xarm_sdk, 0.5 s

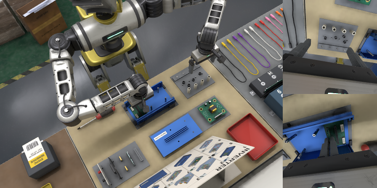R 349 -22 49, 0 0 -100, 4 -100 0, 4. L 345 305 121, 0 0 -100, 0 -100 0, 110. Base. Camera 835 -209 1155, -43 17 -89, 48 87 -7
right.set_servo_cartesian([349.1, -22.2, 49.1, -179.9, -0.1, 2.2])
right.set_gripper_position(34)
left.set_servo_cartesian([344.9, 305.2, 121.3, 180.0, -0.1, 0.1])
left.set_gripper_position(850)
base.move(0.0, 0.0, 0.0)

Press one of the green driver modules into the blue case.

right.set_servo_cartesian([348.4, -22.5, 42.7, -179.9, 0.0, 2.3])
right.set_gripper_position(0)
left.set_servo_cartesian([345.5, 305.2, 121.3, 180.0, 0.0, 0.0])
